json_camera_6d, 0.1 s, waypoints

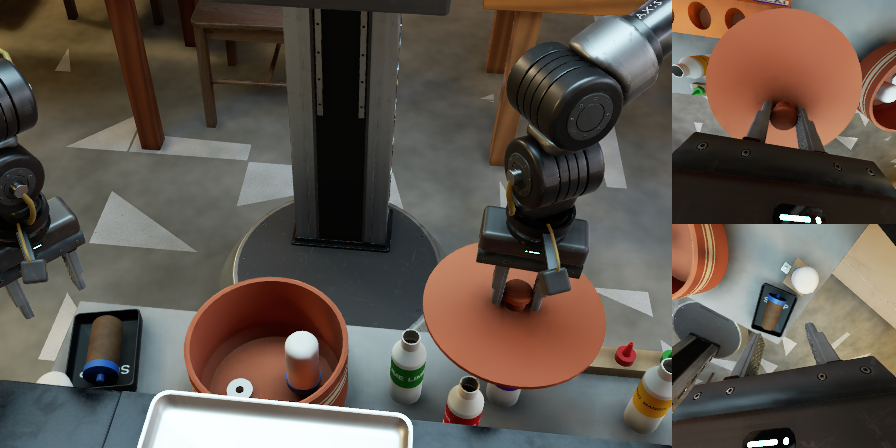R -352 85 951, 0 68 73, -77 47 -43, 58. L 213 84 905, 0 68 74, -98 -16 15, 33. Base. Camera 963, 0 -68 -74
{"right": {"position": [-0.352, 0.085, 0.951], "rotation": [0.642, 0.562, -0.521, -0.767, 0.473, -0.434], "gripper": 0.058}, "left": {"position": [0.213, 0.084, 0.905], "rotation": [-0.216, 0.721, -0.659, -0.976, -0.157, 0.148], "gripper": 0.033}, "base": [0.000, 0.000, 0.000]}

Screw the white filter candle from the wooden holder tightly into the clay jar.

{"right": {"position": [-0.354, 0.095, 0.948], "rotation": [0.437, 0.657, -0.614, -0.899, 0.328, -0.290], "gripper": 0.058}, "left": {"position": [0.212, 0.082, 0.903], "rotation": [-0.215, 0.720, -0.660, -0.977, -0.157, 0.148], "gripper": 0.000}, "base": [0.000, 0.000, 0.001]}
